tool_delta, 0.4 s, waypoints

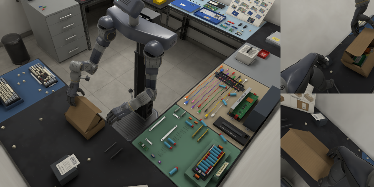R -382 1135 938, 18 98 10, -50 18 -85, 81, tips 15 -1 125, 21 95 125, 4 95 125, -12 95 122, -27 96 107. L -131 1102 753, -39 91 -16, 83 42 36, 47, tips 14 -16 124, 21 -78 125, 4 -78 125, -12 -79 121, -27 -80 109. Base. Camera 2075, 2 75 66, 100 -3 0

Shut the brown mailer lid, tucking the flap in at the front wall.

R519523519493494519499t500501500i500499500m500499500r500500500l500501500 L500500500500500500501t500500500i500500500m500501500r500500500l500500500 B500500500
